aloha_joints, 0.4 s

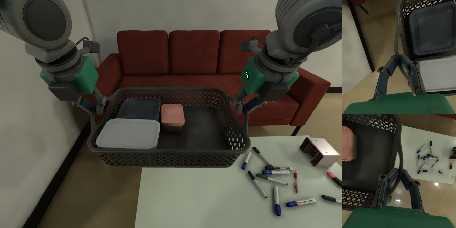R joints 141 35 59 122 104 66 -103, 450 -178 937, 37 2 -93, 0 -100 -2, 7. L joints 170 0 18 122 -17 -30 30, 450 184 936, 35 0 -94, -1 -100 0, 6. Torso joints 136. Base. Head 0 36. Camera 130 -1 1155, 81 0 -59, 0 -100 0
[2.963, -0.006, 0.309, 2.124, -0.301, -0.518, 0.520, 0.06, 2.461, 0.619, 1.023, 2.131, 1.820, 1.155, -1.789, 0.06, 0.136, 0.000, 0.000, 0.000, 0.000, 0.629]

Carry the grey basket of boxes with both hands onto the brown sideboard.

[2.966, 0.053, 0.345, 2.117, -0.420, -0.566, 0.630, 0.00, 2.477, 0.624, 1.032, 2.121, 1.845, 1.182, -1.805, 0.00, 0.136, 0.000, 0.000, 0.000, 0.000, 0.630]
